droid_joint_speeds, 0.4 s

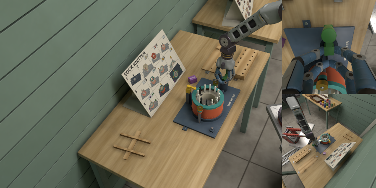R joints 47 14 127 12 42 161, 610 -268 97, 7 12 -99, -81 59 2, 15, tips 18 -15 146, 18 16 146, -18 5 145, -18 -4 145. Torso joints 312. Camera 1029 940 1335, 2 -69 -72, -99 8 -10

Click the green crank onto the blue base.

[0.00, 0.05, 0.02, 0.01, -0.06, -0.02, 1.00, 0.000, 0.000, 0.000, 0.000, 0.000, 0.000, 0.000, 0.000, 0.000, 0.000, 0.000, 0.000, 0.000]
